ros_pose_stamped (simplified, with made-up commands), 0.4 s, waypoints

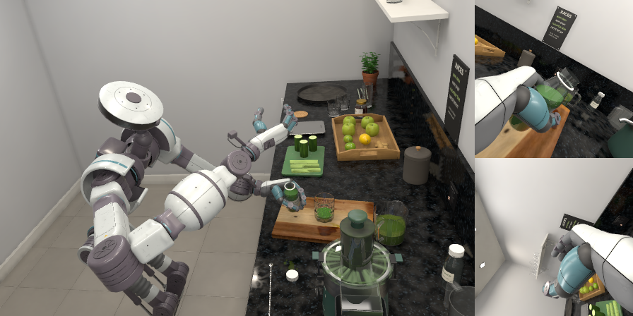R 683 -104 539, -5 95 31, 100 5 -1, 64, tips 22 16 153, 30 100 155, 6 100 155. L 750 -68 130, 66 -63 -42, -74 -64 -21, 7, tips 21 -41 152, 30 -74 153, 6 -63 153. Camera 835 -1413 1091, -19 86 -48, 98 16 -11
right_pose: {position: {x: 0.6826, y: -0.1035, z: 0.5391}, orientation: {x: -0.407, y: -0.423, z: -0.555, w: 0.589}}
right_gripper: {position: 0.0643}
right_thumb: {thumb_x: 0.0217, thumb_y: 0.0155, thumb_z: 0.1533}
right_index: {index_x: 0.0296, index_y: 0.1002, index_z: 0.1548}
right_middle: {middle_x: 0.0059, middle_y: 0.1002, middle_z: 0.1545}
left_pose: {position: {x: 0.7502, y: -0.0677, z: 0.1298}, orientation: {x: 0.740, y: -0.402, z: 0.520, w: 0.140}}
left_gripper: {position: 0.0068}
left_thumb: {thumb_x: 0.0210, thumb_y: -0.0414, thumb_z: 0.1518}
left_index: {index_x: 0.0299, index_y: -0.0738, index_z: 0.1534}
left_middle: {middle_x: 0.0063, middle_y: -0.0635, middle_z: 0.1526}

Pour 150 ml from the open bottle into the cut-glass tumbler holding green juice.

right_pose: {position: {x: 0.7130, y: -0.0970, z: 0.4603}, orientation: {x: -0.508, y: -0.487, z: -0.522, w: 0.482}}
right_gripper: {position: 0.0642}
right_thumb: {thumb_x: 0.0218, thumb_y: 0.0155, thumb_z: 0.1533}
right_index: {index_x: 0.0297, index_y: 0.1004, index_z: 0.1550}
right_middle: {middle_x: 0.0059, middle_y: 0.1005, middle_z: 0.1545}
left_pose: {position: {x: 0.7760, y: 0.0283, z: 0.1283}, orientation: {x: 0.756, y: -0.454, z: 0.470, w: 0.044}}
left_gripper: {position: 0.0000}
left_thumb: {thumb_x: 0.0237, thumb_y: -0.0495, thumb_z: 0.1497}
left_index: {index_x: 0.0297, index_y: -0.0691, index_z: 0.1523}
left_middle: {middle_x: 0.0065, middle_y: -0.0638, middle_z: 0.1524}
